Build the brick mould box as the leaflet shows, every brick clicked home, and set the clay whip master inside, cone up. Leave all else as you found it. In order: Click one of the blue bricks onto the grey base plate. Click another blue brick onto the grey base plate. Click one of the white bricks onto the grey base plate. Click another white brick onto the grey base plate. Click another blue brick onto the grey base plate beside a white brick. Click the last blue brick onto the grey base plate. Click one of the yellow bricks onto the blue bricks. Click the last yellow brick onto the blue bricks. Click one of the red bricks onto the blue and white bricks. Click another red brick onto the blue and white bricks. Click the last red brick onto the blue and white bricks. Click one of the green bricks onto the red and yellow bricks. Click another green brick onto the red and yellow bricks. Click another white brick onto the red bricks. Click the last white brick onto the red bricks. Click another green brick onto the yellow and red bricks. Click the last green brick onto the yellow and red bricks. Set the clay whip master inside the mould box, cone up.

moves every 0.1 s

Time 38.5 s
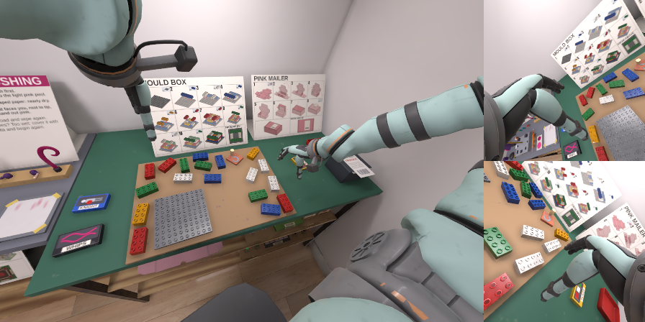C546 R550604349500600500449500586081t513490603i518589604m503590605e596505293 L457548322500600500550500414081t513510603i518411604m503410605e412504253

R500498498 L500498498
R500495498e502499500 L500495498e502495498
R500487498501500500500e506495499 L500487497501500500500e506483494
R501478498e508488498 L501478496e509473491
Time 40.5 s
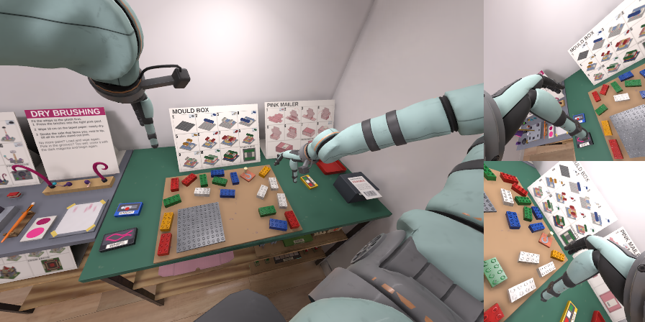C542 R544607358500600500449500586081t513490603i518589604m503590605e600513299 L451551330500600500551500414081t513510603i518411604m503410605e413501256

B502507564
B502508569
B501508573
B501508573
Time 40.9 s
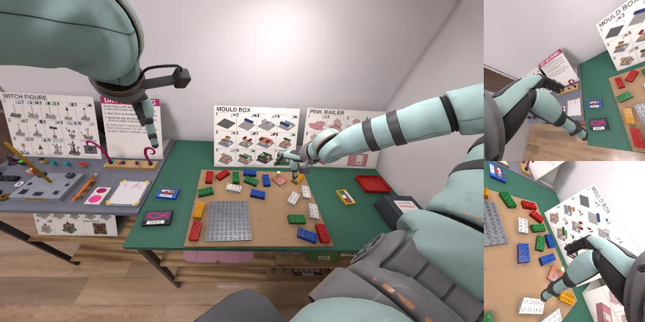C542 R544607358500600500449500586081t513490603i518589604m503590605e601513298 L452551330500600500551500414081t513510603i518411604m503410605e414501257

B502508569
B502507563
B501506555
B501505545
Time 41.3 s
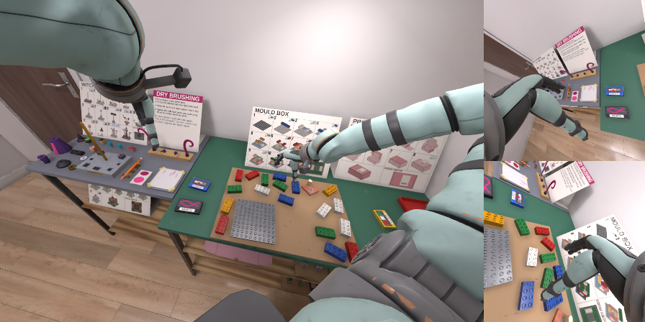C542 R545607358500600500449500586081t513490603i518589604m503590605e600513300 L452551330500600500551500414081t513510603i518411604m503410605e414501256

B501504532
B500502518
hold
hold
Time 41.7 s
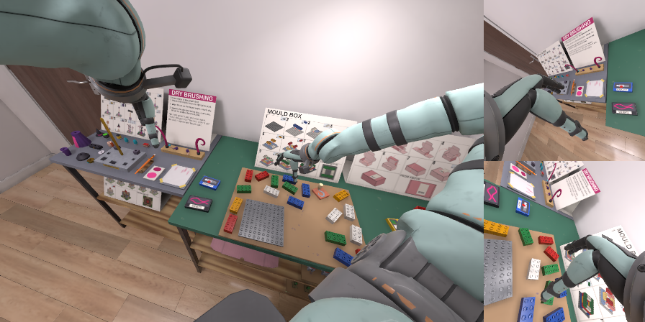C542 R545606358500600500449500586081t513490603i518589604m503590605e598513301 L452551330500600500551500414081t513510603i518411604m503410605e413501255

hold
hold
hold
hold
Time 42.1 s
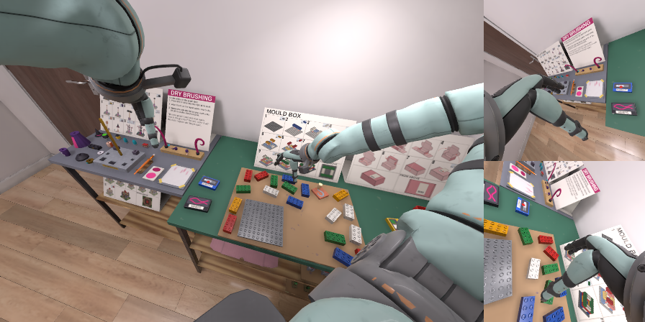C542 R544607358500600500449500586081t513490603i518589604m503590605e598513301 L452551330500600500551500414081t513510603i518411604m503410605e413501254

hold
hold
hold
hold
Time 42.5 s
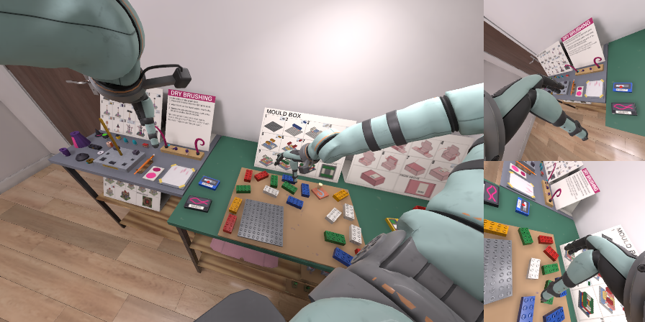C542 R544606358500600500449500586081t513490603i518589604m503590605e598513301 L452551330500600500551500414081t513510603i518411604m503410605e413501255

R506509506500507500500t500504501i500496501m500496500
R513520514500515500500t500510501i500490501m500490500
R520524521500521500500t500511501i500488501m500488500
R525523527501527499500t500513500i500488500m500488500
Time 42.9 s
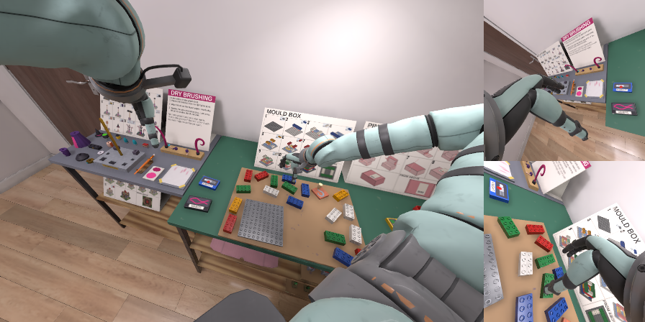C542 R551615365500600499472501596066t513500605i518578606m503579605e603524305 L452551331500600500551500414081t513510603i518411604m503410605e413501255

R527523531501531499500t500511500i500489500m500488500
R528523532501532500500t500511500i500489500m500488500
R525523528501528500500t500504500i500498500m500498500
R521523523501524499500t500508500i500496500m500498500
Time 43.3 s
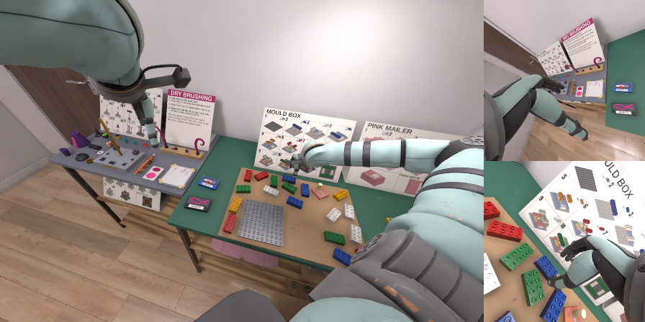C542 R562626378499600499515501599046t513510605i518568606m503569605e608547309 L452551330500600500551500414081t513510603i518411604m503410605e412501254

R515523516501517499500t500503500m500497500
R509522509501511499500m500497500
R504513504
Rm500499500
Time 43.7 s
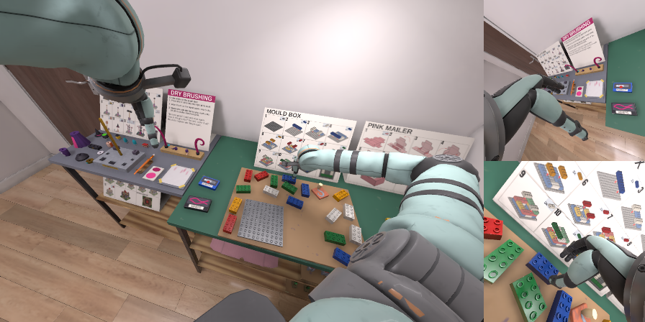C542 R566634382500600500529500596041t513513605i518566606m503567605e607560311 L452551330500600500551500414081t513510603i518411604m503410605e412501254

hold
hold
R500498499
hold
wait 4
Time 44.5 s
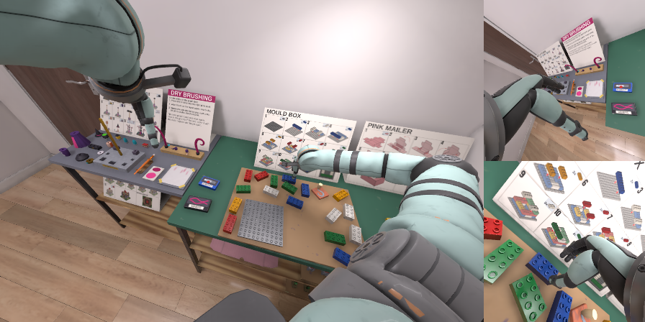C542 R566634383500600500529500596040t513513605i518566606m503566605e607560311 L452551330500600500551500414081t513510603i518411604m503410605e412501254

R500497498
R499496497
hold
hold
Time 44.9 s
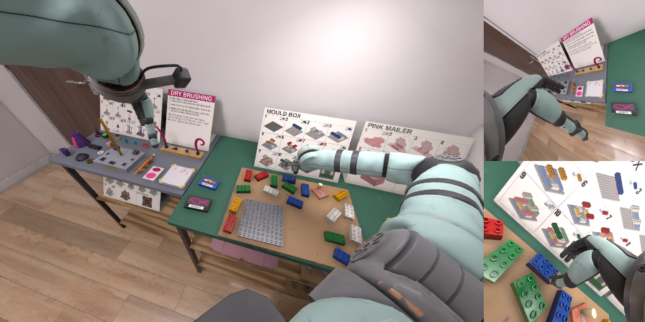C542 R566634382500600500529500596040t513513605i518566606m503566605e608559311 L452551330500600500551500414081t513510603i518411604m503410605e412501254

R501498498500501500500
R502501497
R504504496500502500500
R504508496
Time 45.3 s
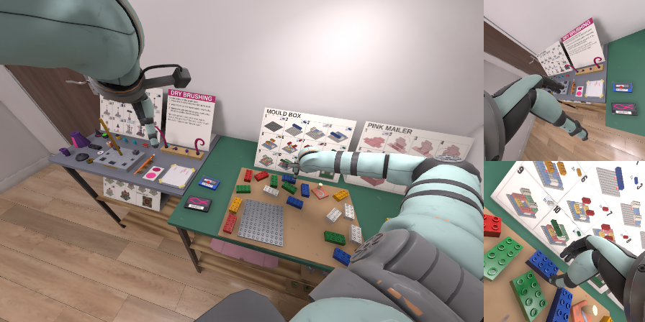C542 R567636381500600500531500595040t513513605i518566606m503566605e608560310 L452551330500600500551500414081t513510603i518411604m503410605e413501254

R502511497
R500511498
R500511499
R500509499
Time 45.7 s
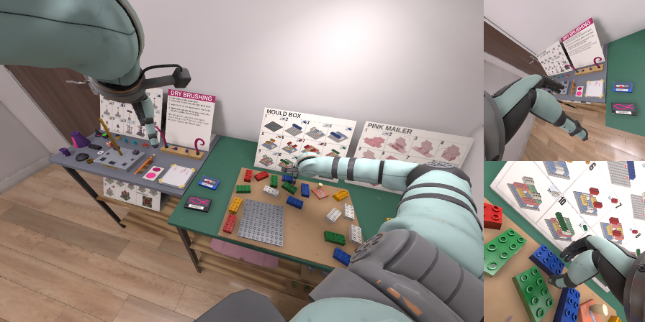C542 R568642381500600500531500595040t513513605i518566606m503566605e607564310 L452551330500600500551500414081t513510603i518411604m503410605e412501254

R499506499t500503500i500496500m500497500
R499503498t500505500i500494500m500495500
R500500499i500494500m500495500
Rt500505500i500494500m500495500
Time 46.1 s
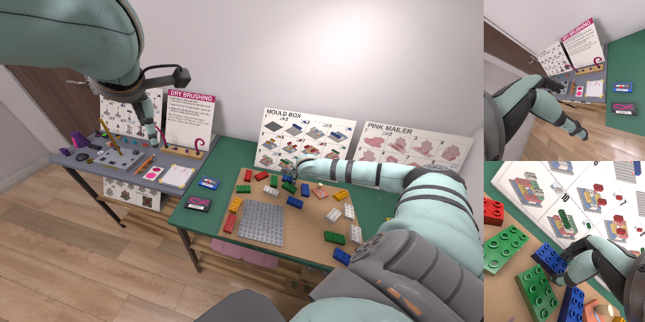C542 R568643381500600500531500595031t513517605i518560606m504561605e607566310 L452551330500600500551500414081t513510603i518411604m503410605e412501254

Rt500504500i500494500m500495500
Rt500499500i500499500m500495500
Rt500501500i500497500m500499500
Rt500506499i500495499
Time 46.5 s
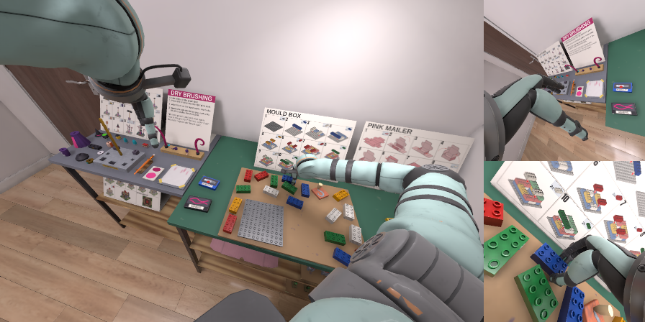C542 R568643381500600500531500595029t513516605i518558606m504558606e607566310 L452551330500600500551500414081t513510603i518411604m503410605e412501254

Rt501512498i500492498m500499499
R500494498t501514497i500491498m500497499
R500489498
R500484499t501513497i499491498m500496499
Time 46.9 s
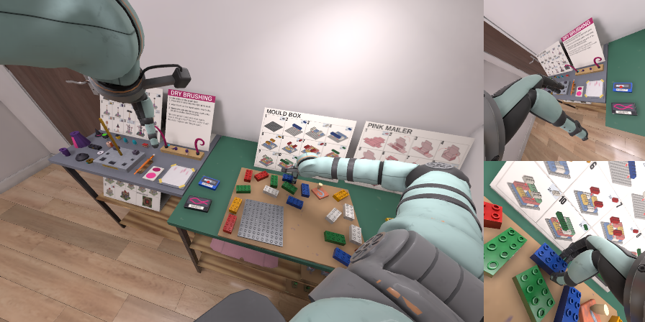C542 R568641381500600500531500595027t513518605i518558606m504559605e607565310 L452551330500600500551500414081t513510603i518411604m503410605e412501254

R499481498500499500500i499490497
R496482496500494500500
R492485493500487500500
R489491490500479500500
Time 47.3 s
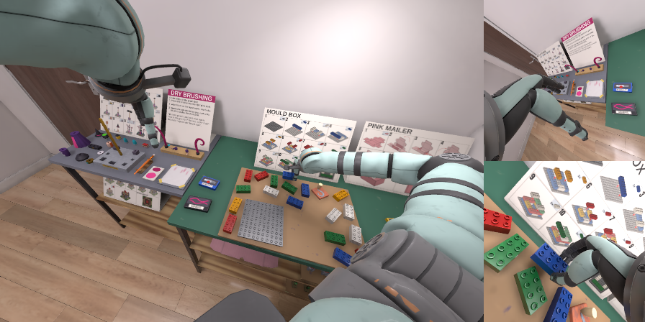C542 R565634379500600500517500599027t513518605i518557606m503558605e609557309 L452551330500600500551500414081t513510603i518411604m503410605e413501254

R485496488500473500500
R484498487500471500500
R483498487500469500500
R483499486499468501500
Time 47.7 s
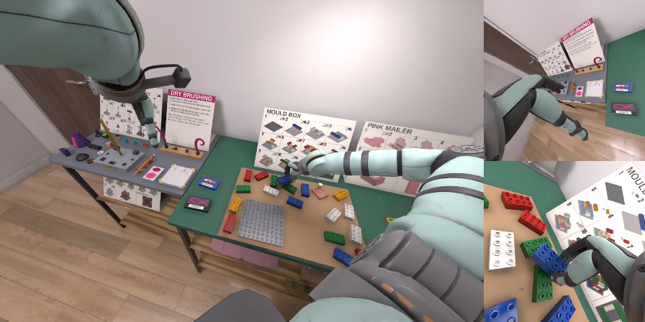C542 R558634374501600500472500596027t513518605i518557606m503558605e609551308 L452551330500600500551500414081t513510603i518411604m503410605e412501254

R483498486499468501500
R483498486500468500500
R483498486500468500500
R483498486500469500500
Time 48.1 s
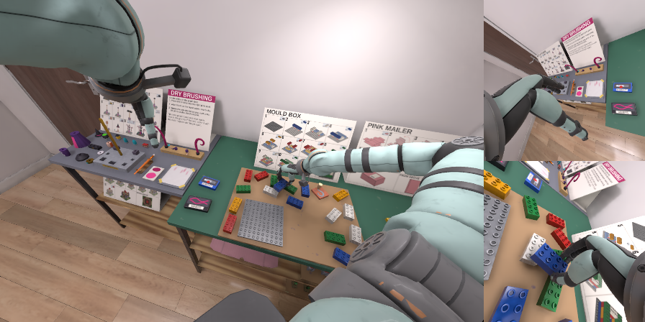C542 R551634369501600500431501572027t513518605i518557606m503558605e608547309 L452551330500600500551500414081t513510603i518411604m503410605e413501254

R482498487500469501500
R481498486500468501500
R481498486500467501500
R482498486500468500500
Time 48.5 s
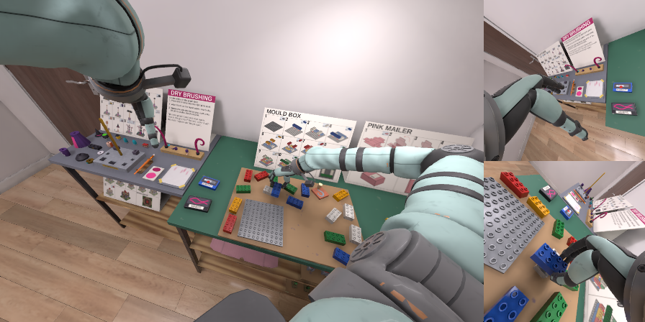C542 R543634364500600500405500531027t513518605i518557606m503558605e608553311 L452551330500600500551500414081t513510603i518411604m503410605e412501254

R482498486500468500500
R483498486500468500500
R483499486500468500500
R482498486500469500500
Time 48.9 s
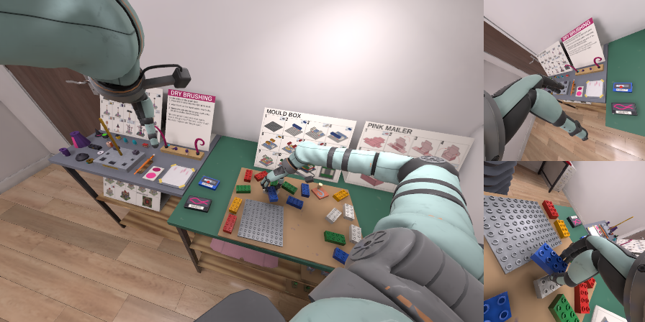C542 R535634358500600500401500483027t513518605i518557606m503558605e604563314 L452551330500600500551500414081t513510603i518411604m503410605e412501254

R483498486500469500500
R483498486500469500500
R483498486500469499500
R483498486500468499500
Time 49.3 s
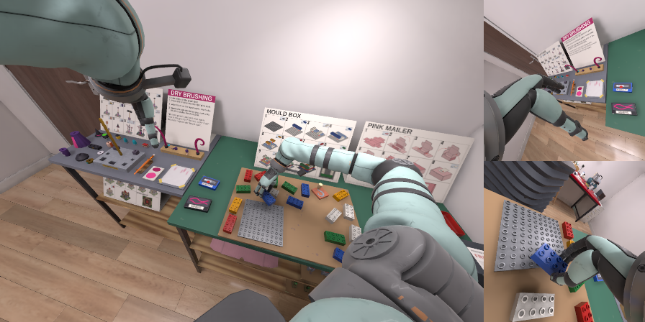C542 R528634352500600501420500439027t513518605i518557606m503558605e597571320 L452551330500600500551500414081t513510603i518411604m503410605e413501254

R483499486499468500500e474510518
R483499486500469500500
R483498487500470499500
R485497488500473499500
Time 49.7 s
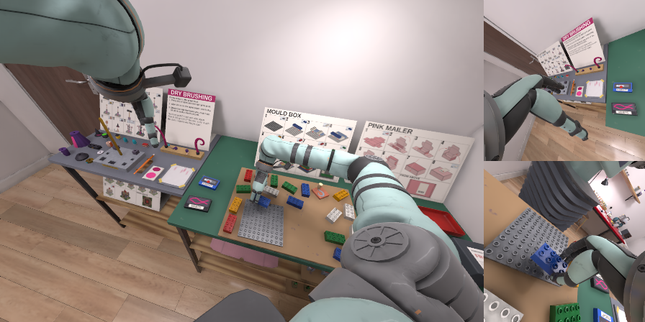C542 R520634347500600500457500410027t513518605i518557606m503558605e586575327 L452551330500600500551500414081t513510603i518411604m503410605e413501254

R488499490500477500500
R491503492500484500500
R495506494500490500500
R498506497
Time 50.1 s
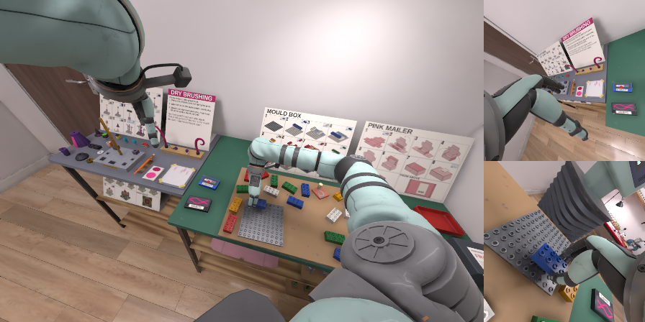C542 R517636344500600500478500403027t513518605i518557606m503558605e579577330 L452551330500600500551500414081t513510603i518411604m503410605e413501254

R499504498
R500502498
R500501499
hold
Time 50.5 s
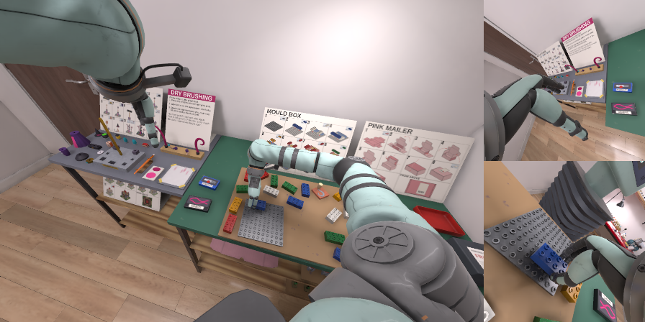C542 R517638345500600500477500403027t513518605i518557606m503558605e579579330 L452551330500600500551500414081t513510603i518411604m503410605e413501254

hold
hold
R499501499501499500500
R498504499501498500500
R498504499
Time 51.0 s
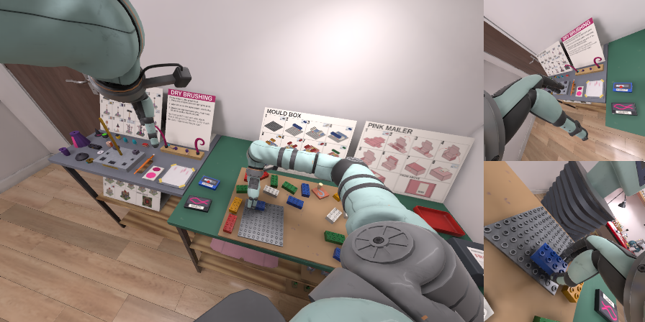C542 R517639345500600500479500402027t513518605i518557606m503558605e578579330 L452551330500600500551500414081t513510603i518411604m503410605e413501254

R499503499
R500502499
R500501499
R500500499
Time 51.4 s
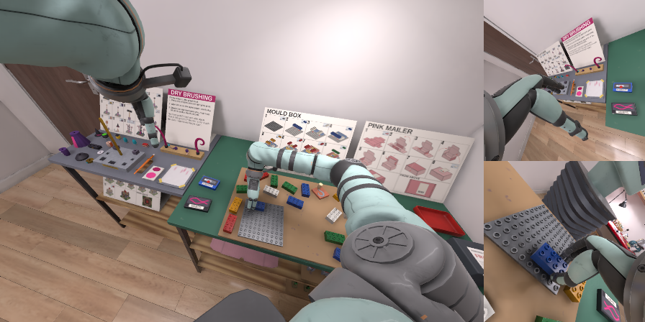C542 R517641345500600500479500402027t513518605i518557606m503558605e577581330 L452551330500600500551500414081t513510603i518411604m503410605e413501254

hold
hold
R500500498
hold
R500500499
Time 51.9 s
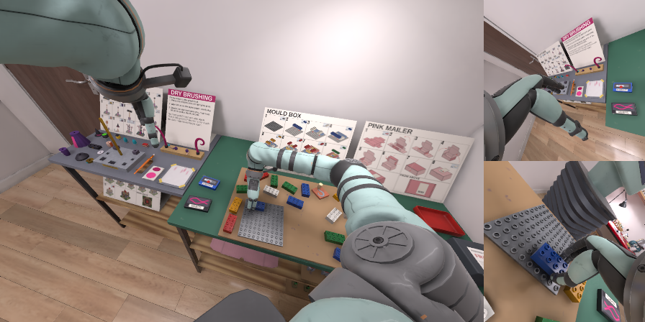C542 R517641345500600500479500402027t513518604i518557605m503558605e577581330 L452551330500600500551500414081t513510603i518411604m503410605e413501254

Rt502513497i500492498
hold
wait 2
R500501499t502510499i499493499m500497499
R500500498t500503500i500498500m500499500
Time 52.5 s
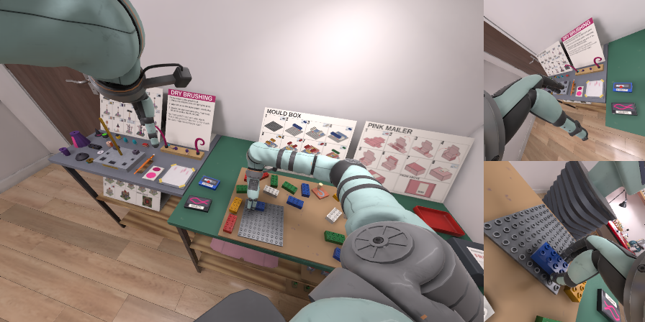C542 R517641345500600500479500402027t513518605i518557606m503558605e577581330 L452551330500600500551500414081t513510603i518411604m503410605e413501255

R500499498t500499500i500501500m500501500
R500498499t500499500m500502500
R500496499t500499500i500502500m500502500
R500489499t500498500i500502500m500503500
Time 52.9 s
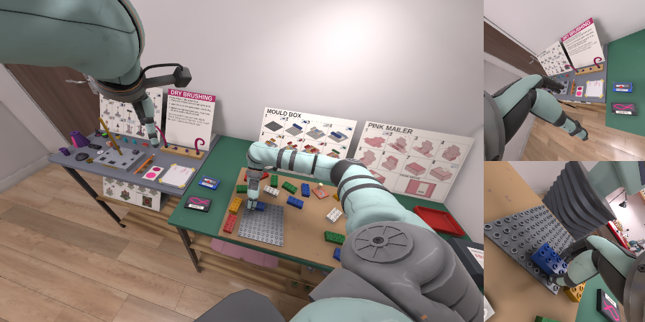C542 R517640345500600500479500402031t513516605i518559606m503560605e577580330 L452551330500600500551500414081t513510603i518411604m503410605e413501254

R502484500t500495500i500507500m500506500
R512487509t500496500m500506500
R521494517t500498500
R515499513
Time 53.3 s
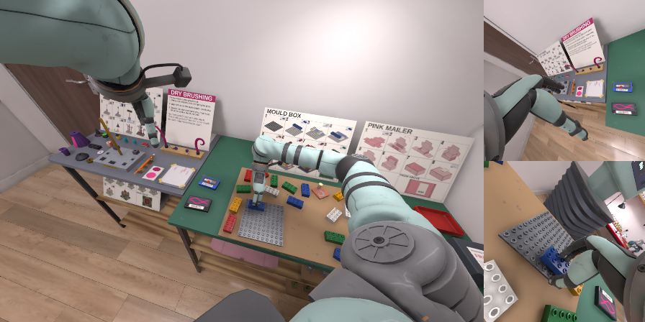C542 R522636350499600500479500402041t512512605i518566606m503566605e580577330 L452551330500600500551500414081t513510603i518411604m503410605e413501254

R505500504
R500502499
R500504498500500499500
R500506498
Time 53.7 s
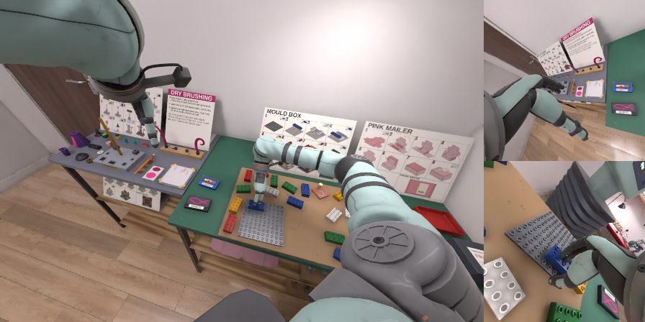C542 R523638350500600500479500402040t512512605i518565606m503565605e580577330 L452551330500600500551500414081t513510603i518411604m503410605e413501254

R500509498
R500513499i500502500
R500515500
R500515500m500502501
